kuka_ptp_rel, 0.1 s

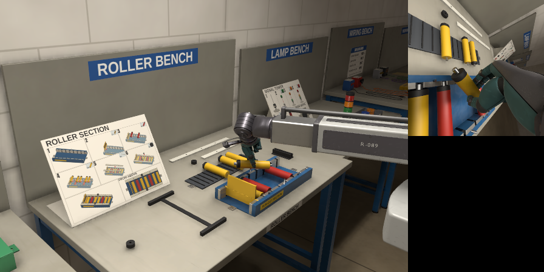R joints -18 87 112 -42 -84 57, 659 68 111, -22 -26 -94, 74 -67 1, 25, tips 15 26 122, 24 67 123, 6 66 123, -8 28 64, -17 31 56. Torso joints 694. Base. Camera -115 1110 704, 66 -66 -35, -70 -71 1

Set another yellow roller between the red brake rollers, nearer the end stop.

PTP_REL {A1 0.25, A2 -0.01, A3 7.6, A4 0.51, A5 -4.15, A6 4.37}
GRIP(10.6)
SET_thumb({thumb_x 0.0, thumb_y 2.1, thumb_z -1.0})
SET_middle({middle_x 0.3, middle_y -1.0, middle_z 0.1})
